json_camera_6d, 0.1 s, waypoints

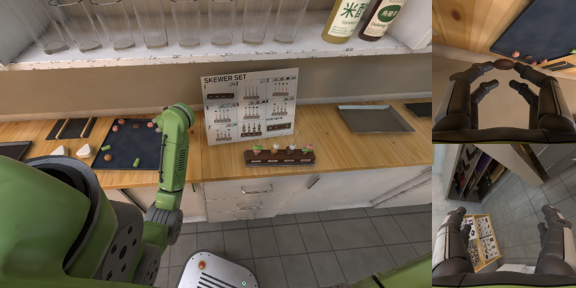R 641 428 379, 43 89 14, -70 23 68, 126, tips 18 -74 147, 18 74 147, -18 74 147, -18 -74 147. L -209 -94 737, -40 -9 91, -84 42 -33, 33, tips 18 23 147, 18 -25 147, -18 -17 145, -18 18 145. Base. Head 19 52. Camera 663, 0 -61 -79
{"right": {"position": [0.641, 0.428, 0.379], "rotation": [-0.574, 0.389, -0.720, -0.698, 0.227, 0.679], "gripper": 0.126, "thumb": [0.018, -0.074, 0.147], "index": [0.018, 0.074, 0.147], "middle": [-0.018, 0.074, 0.147], "ring": [-0.018, -0.074, 0.147]}, "left": {"position": [-0.209, -0.094, 0.737], "rotation": [0.353, 0.903, 0.245, -0.845, 0.420, -0.331], "gripper": 0.033, "thumb": [0.018, 0.023, 0.147], "index": [0.018, -0.025, 0.147], "middle": [-0.018, -0.017, 0.145], "ring": [-0.018, 0.018, 0.145]}, "base": [0.000, 0.000, 0.000], "head": [0.340, 0.912]}

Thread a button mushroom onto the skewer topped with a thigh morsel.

{"right": {"position": [0.641, 0.429, 0.379], "rotation": [-0.570, 0.401, -0.717, -0.699, 0.221, 0.680], "gripper": 0.126, "thumb": [0.018, -0.074, 0.147], "index": [0.018, 0.074, 0.147], "middle": [-0.018, 0.074, 0.147], "ring": [-0.018, -0.074, 0.147]}, "left": {"position": [-0.089, -0.110, 0.708], "rotation": [0.313, 0.932, 0.183, -0.894, 0.354, -0.272], "gripper": 0.019, "thumb": [0.018, 0.018, 0.145], "index": [0.018, -0.017, 0.145], "middle": [-0.018, -0.017, 0.145], "ring": [-0.018, 0.018, 0.145]}, "base": [0.000, -0.001, -0.001], "head": [0.358, 0.907]}
